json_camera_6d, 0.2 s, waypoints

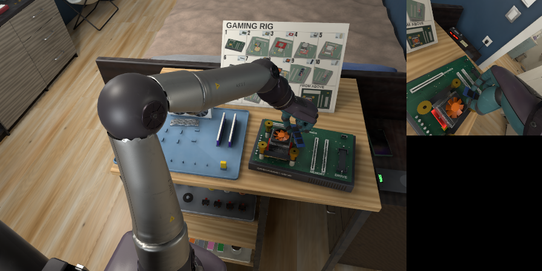R 262 -18 837, 8 67 74, 100 -8 -4, 9, tips 15 30 124, 16 62 125, 7 45 63, -10 43 56, -22 42 50. Base. Camera 774, -8 -68 -73
{"arm": {"position": [0.262, -0.018, 0.837], "rotation": [-0.034, -0.742, 0.669, 0.996, -0.082, -0.040], "gripper": 0.009, "thumb": [0.015, 0.030, 0.124], "index": [0.016, 0.062, 0.125], "middle": [0.007, 0.045, 0.063], "ring": [-0.010, 0.043, 0.056], "little": [-0.022, 0.042, 0.050]}, "base": [0.000, 0.000, 0.000]}

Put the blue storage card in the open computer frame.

{"arm": {"position": [0.378, 0.010, 0.838], "rotation": [0.270, -0.715, 0.645, 0.958, 0.133, -0.253], "gripper": 0.000, "thumb": [0.016, 0.040, 0.121], "index": [0.017, 0.052, 0.122], "middle": [0.007, 0.045, 0.063], "ring": [-0.010, 0.042, 0.056], "little": [-0.021, 0.040, 0.052]}, "base": [0.000, 0.000, 0.001]}
